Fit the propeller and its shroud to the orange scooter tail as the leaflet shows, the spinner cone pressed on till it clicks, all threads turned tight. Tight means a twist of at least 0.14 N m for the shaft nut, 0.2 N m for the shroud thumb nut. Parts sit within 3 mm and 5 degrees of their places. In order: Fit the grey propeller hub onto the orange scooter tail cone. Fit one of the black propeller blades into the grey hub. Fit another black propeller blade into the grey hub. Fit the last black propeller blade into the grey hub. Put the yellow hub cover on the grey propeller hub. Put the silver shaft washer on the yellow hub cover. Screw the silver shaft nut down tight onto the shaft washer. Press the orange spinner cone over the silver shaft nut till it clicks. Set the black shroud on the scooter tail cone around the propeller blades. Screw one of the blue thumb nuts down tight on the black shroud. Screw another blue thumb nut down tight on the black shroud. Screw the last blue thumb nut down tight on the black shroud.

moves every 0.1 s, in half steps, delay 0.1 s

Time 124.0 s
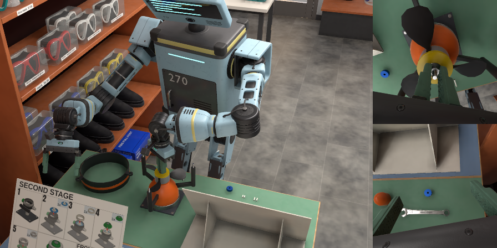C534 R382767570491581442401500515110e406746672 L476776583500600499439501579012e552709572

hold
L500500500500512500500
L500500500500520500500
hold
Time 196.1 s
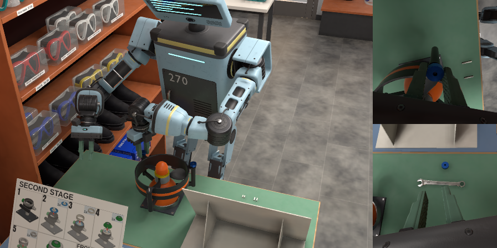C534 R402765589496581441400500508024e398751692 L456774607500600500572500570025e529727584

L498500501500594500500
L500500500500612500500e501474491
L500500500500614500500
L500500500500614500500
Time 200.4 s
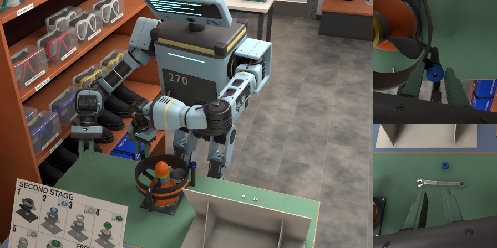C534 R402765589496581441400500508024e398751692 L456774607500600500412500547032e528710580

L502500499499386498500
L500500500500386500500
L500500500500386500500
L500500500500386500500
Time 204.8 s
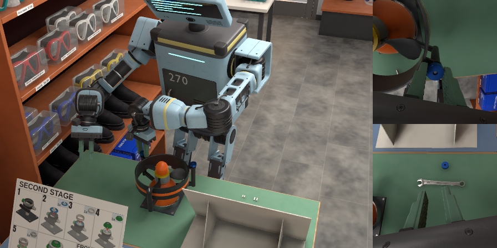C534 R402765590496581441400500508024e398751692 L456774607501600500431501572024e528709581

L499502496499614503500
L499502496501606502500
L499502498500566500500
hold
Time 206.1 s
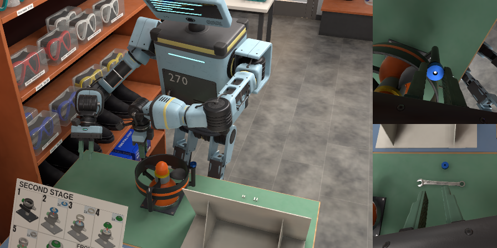C534 R402765589496581441400500508024e398751692 L457774606501600500519500598024e528708580

L497502499500446500500
L500500500500406500500
L502500499500388500500
L502500499500386500500e502504499
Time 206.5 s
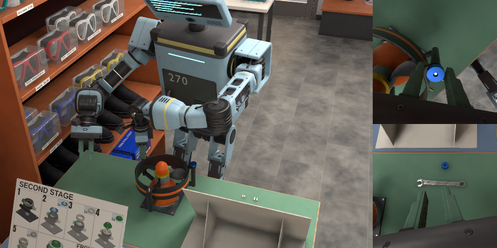C534 R402765589496581441400500508024e398751692 L456774606501600500479500598032e528709580

L500500500500386500500
L500500500500386500500
L500502500500386500500
L500500500500386500500
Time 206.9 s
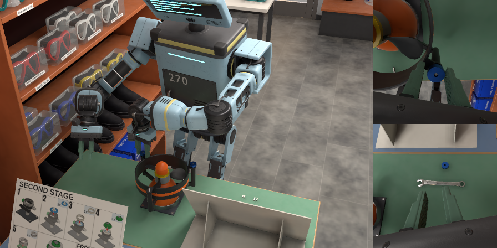C534 R402765589496581441400500508024e398751692 L456774606500600500412500547032e529711580

L500500500500386500500e501506502
L500500500499386498500
L500500500499384498500
L502502499500386500500
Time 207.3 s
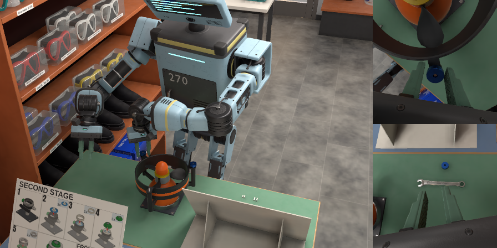C534 R402765589496581441400500508024e398750692 L456774606500600500407500463032e529713581

L500500500500386500500e504510499
L500500500500386500500
L500500500500386500500
L500500500500386500500
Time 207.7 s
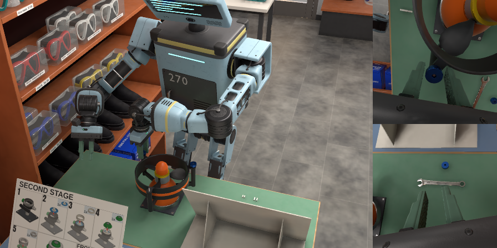C534 R402766589496581442400500508024e398751692 L456774606500600499469500405032e529716581

L502500499500386500500e503512503
L500500500500386500500
L500500500500386500500
L500502500500386500500
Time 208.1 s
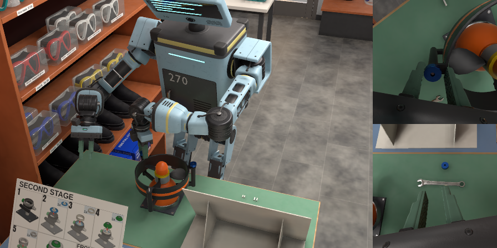C534 R402765589496581441400500508024e398751692 L456774606500600499553499416032e529719582

L499500498500386500500e501514504
L500500500500386500500
L500500500500386500500
L500500500501386502500
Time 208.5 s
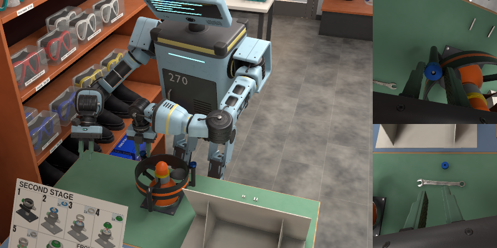C534 R402765589496581441400500508024e398751692 L457774606501600499599499487032e530723583

L500500500500386500500e502518506
L502500499500394500467
L500500500500438500500
L500500500500492500500
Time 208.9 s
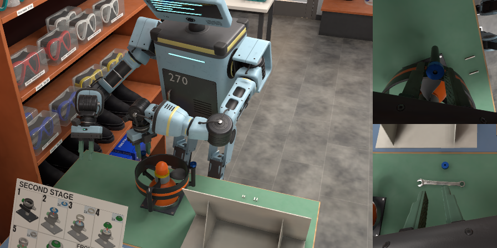C534 R402765589496581442400500508024e398751692 L457774606500600500575500566027e530728584

L500502500500550500500
L500502500500594500500
L501502502500612500500e498476490
L501502502500616500500
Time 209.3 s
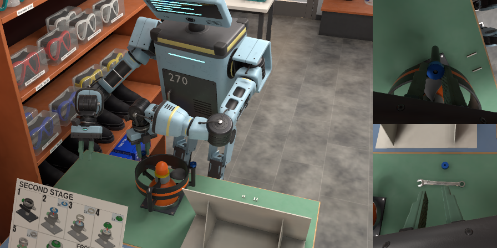C534 R402765589496581441400500508024e398751692 L456774606500600500591500541024e530727584

L503502503500616500500
L505502502500616500500
L506502504500616500500e502478493
L508502503500616500500
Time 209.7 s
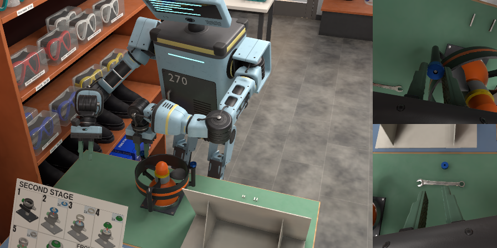C534 R402766589496581442400500508024e398751692 L456774606500600500590500457024e529722583

L510502503499614498500
L511502500499616498500
L513502499499616498500e502480495
L512502498499614496500e500478496
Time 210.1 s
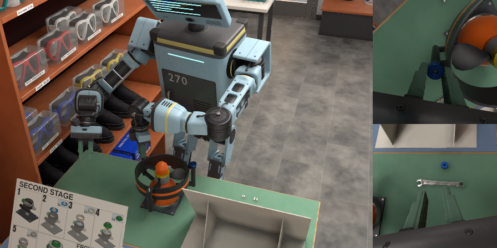C534 R402766590496581442400500508024e398751692 L455774606499600500524500403024e529719582

L512502498499614496500e500482496
L513502495497614497500e500486496
L512502493497616497500e500486496
L512502491497616497500e501486497
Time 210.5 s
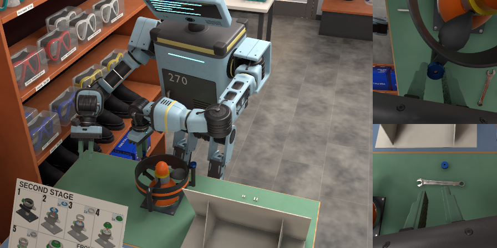C534 R402766590496581442400500508024e398751692 L455774607499600501442500419024e529715581

L510502492497614497500e501486497
L509502490497614499500e501486497
L506502489497614499500e501486497
L506502489496614500500e501488497
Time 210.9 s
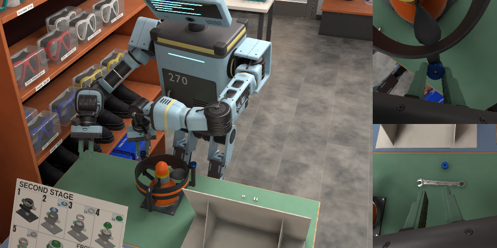C534 R402765590496581441400500508024e398751692 L456774608500600501400500493024e529712581

L505502490496614501500e501488497
L503502490498614501500e501488497
L501502491498614501500e501490497
L501502491498614501500e501492497
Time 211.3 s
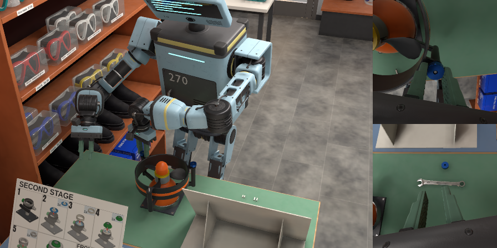C534 R402765590496581441400500508024e398751692 L457774607501600500430500572024e528710580

L499502492499614503500e501492497
L498502494499608503500e502492499
L499502496501566502500
L499502496500522500500
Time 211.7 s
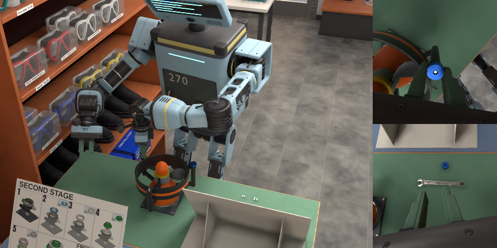C534 R402765589496581441400500508024e398751692 L457774606501600500508500600024e528708580

hold
hold
L500500500500500500500
hold
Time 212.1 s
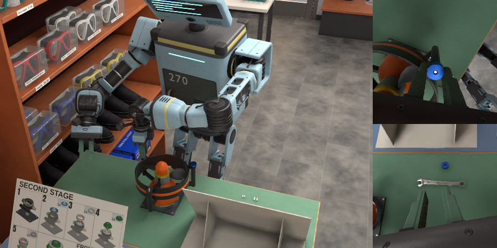C534 R402765590496581442400500508024e398751692 L457774606501600500518500598024e528708580

hold
hold
L497502499500496500510
L497502499500484500509
L499502498500446500500
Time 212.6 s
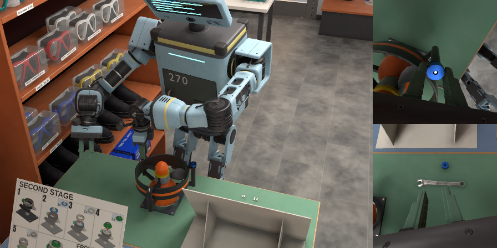C534 R402765589496581441400500508024e398751692 L457774606501600500515500599033e528708580

L500500500500406500500
L500500500500390500500
L500500500500386500500e502504499
L500500500500386500500
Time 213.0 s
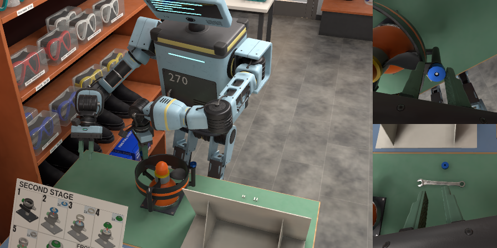C534 R402765589496581441400500508024e398751692 L457774606500600500449500586033e529710580

L500500500500386500500
L500502500500386500500
L501500497499386498500
L502500499499386498500e501506502
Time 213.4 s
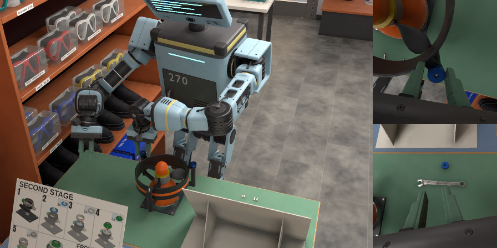C534 R402765589496581441400500508024e398751692 L457774606500600500401500516033e529712580

L500500500500386500500
L500500500500386500500
L500502500500386500500
L500500500500386500500e501510502
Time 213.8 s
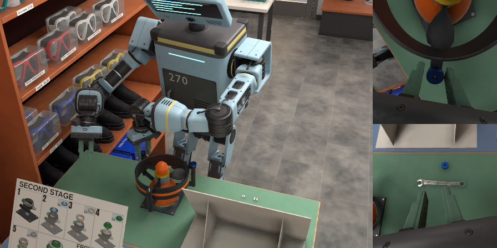C534 R402765589496581442400500508024e398750692 L457774606500600500425500434033e529714581

L500500500500386500500
L500500500500386500500
L500500500500386500500
L500500500500386500500e501510502
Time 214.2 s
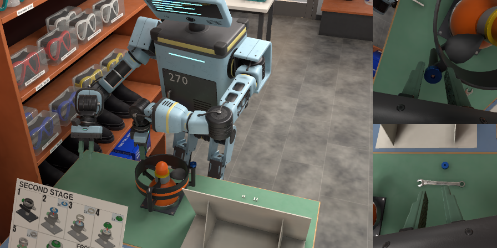C534 R402765589496581441400500508024e398750692 L457774606500600499502499400033e530717581

L500500500500386500500
L500500500500386500500
L502500499500386500500
L501500497500386500500e503516503
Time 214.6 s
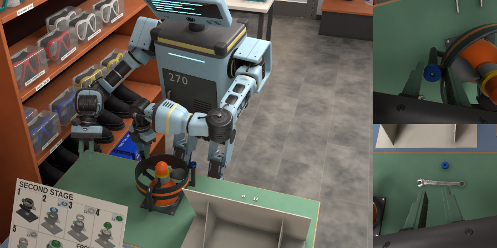C534 R402765589496581441400500508024e398751692 L457774606500600499578499437033e530721582

L501500497500386500500
L499500498500386500500
L500502500500386500500
L500500500500386500500e500518506
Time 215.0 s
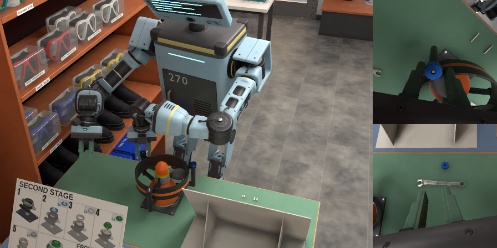C534 R402765589496581441400500508024e398751692 L457774606501600500598499519033e530725583

L500500500500394500467
L500500500500438500500
L501502502500492500500
L500502500500550500500
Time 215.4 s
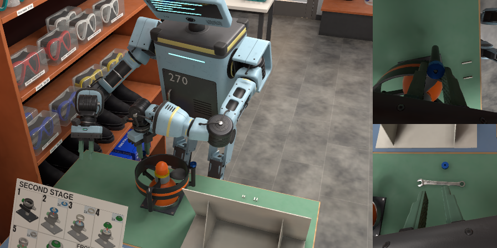C534 R402765589496581441400500508024e398751692 L457774606501600500571500571024e530729585

L500502500500594500500
L501502502500612500500e501474491
L503502503500616500500
L504502505500616500500
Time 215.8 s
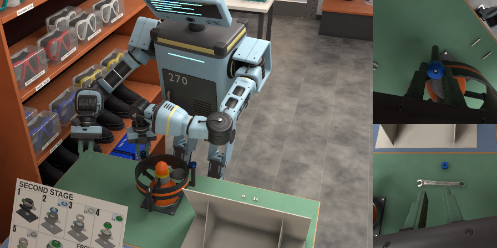C534 R402765589496581441400500508024e398751692 L456774605500600499599500510024e530725584

L506500504500616500500
L508500505500618500500e503478490
L512500504499618498500e503478490
L514500503501616497500e502482493
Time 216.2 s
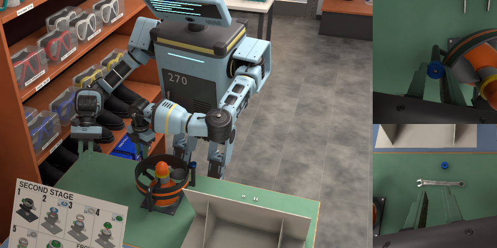C534 R402766589496581442400500508024e398751692 L455774606499600499571500430024e529721582

L515500501500616496500e502482495
L517500500499616496500e502482495
L516500498499614496500e502484495
L516500496499614496500e502484495
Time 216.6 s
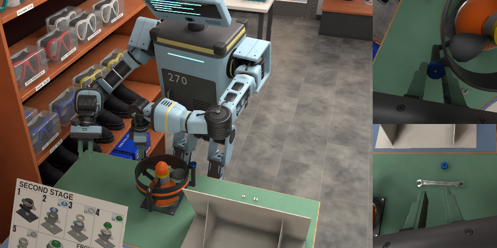C534 R401765590496581441400500508024e398750692 L455774607498600500492500400024e529717581

L515500494499616496500e500484496
L514500492497616497500e500484496
L513500491497614497500e501484497
L512500491497614497500e501484497
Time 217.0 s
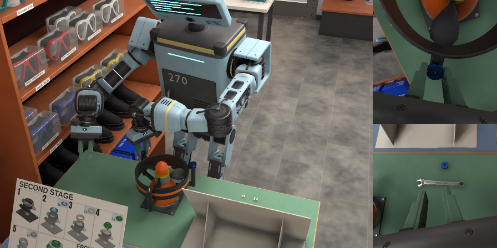C534 R402766590496581441400500508024e398751692 L455774607499600501418500443024e529714581

L511500489497614497500e501486497
L508500488496616500500e500486496
L508500488496612500500e501486497
L502500499500470500500e501504502
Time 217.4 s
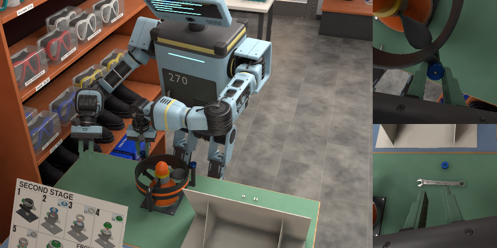C534 R402765590496581441400500508024e398751692 L456774607500600501403500524024e529712581

L501500502
hold
hold
hold
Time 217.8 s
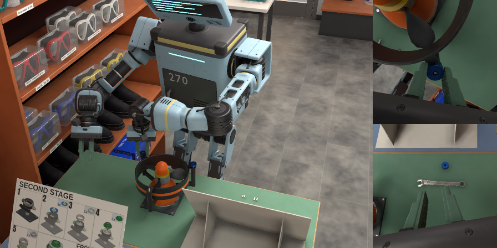C534 R402765589496581442400500508024e398750692 L456774607500600501400500502024e529712581

L502500499502508499500
L502500499502516499500
L502500499500514500500
R500500500
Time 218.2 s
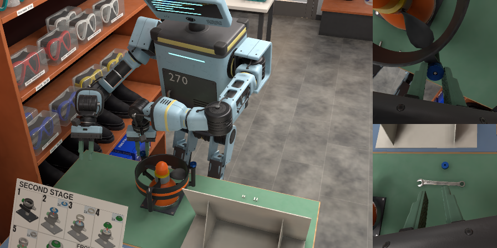C534 R402765589496581442400500508024e398750692 L456774607500600502400500507024e529712581

hold
hold
L501500502500504500514
hold
L500500500
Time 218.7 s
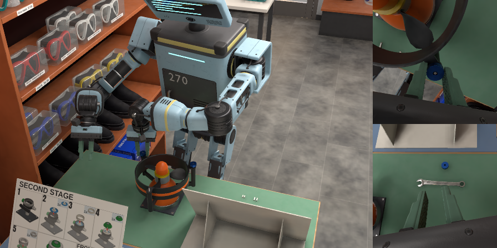C534 R402766589496581441400500508024e398750692 L456774607500600502400500509033e529712581

hold
L499490498
L500474500
L510460494498502501500
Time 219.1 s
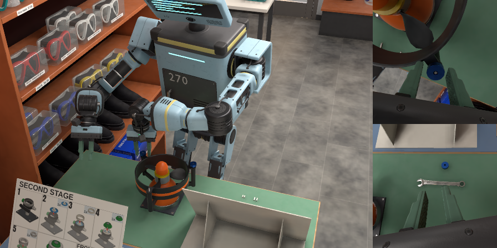C534 R402766589496581442400500508024e398750692 L456774607500600502400500510038e529712581

L526454484495506504500
L547456467490512508500
L573470450485518512500
L587482441482520515500e612478461
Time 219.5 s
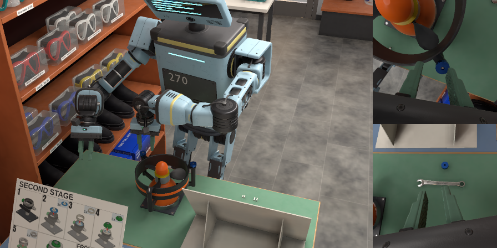C534 R402765590496581441400500508024e398750692 L462764603497600498401497515038e536707577

L590486438482522515500e621480470
L590486438480522514500e626486482
L590488440477522513500e628488493
L590494440476522511500
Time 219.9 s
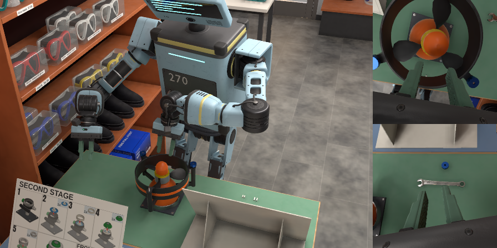C534 R402765589496581441400500508024e398750692 L481760590483597485406489532038e562703570

L590496438475524512500
L590498438475522512500
L590502438475522512500
L590506438472522511500
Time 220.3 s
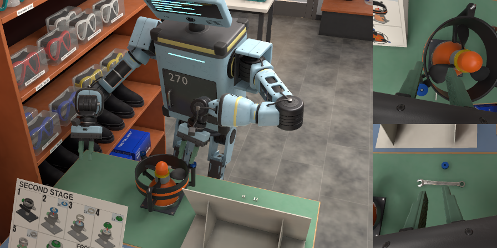C534 R402765589496581441400500507024e398751692 L501759577470591471414488550038e592702574

L588510438471520509500
L583516442473518508500
L576522447475516507500
L563524457481512505500
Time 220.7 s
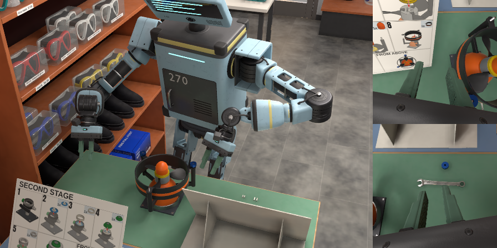C534 R402765589496581441400500507024e398751692 L521761563458581459424494565038e620704589

L542520471487508505500
L522512485493504503500
L509506495
hold
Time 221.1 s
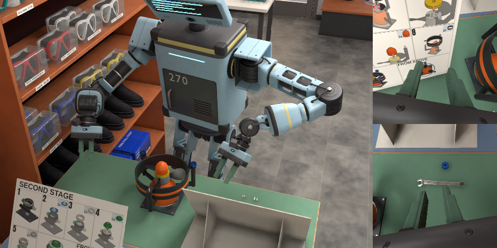C534 R402765589496581441400500508024e398751692 L531766557453575454429499571038e630704598

L500500500500500500500
hold
B500501505
B502503519
B504505536
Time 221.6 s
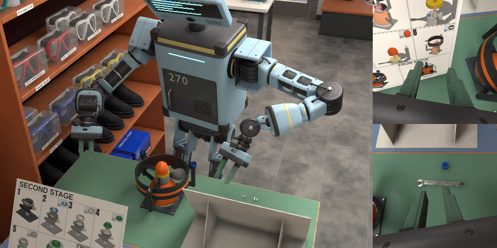C534 R402766589496581441400500507024e398751692 L532766557453575453429499571038e630704599

B505507550
B505508556
B505507554
B504506543
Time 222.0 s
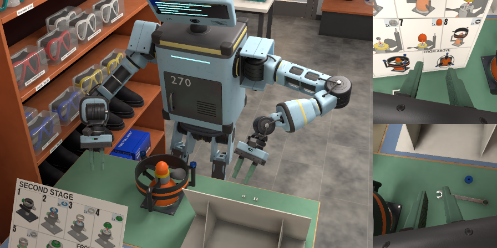C534 R419766571504581442400500493024e400751672 L551766557460575447420499560038e643704613

L498500500 B502504527
hold
hold
hold
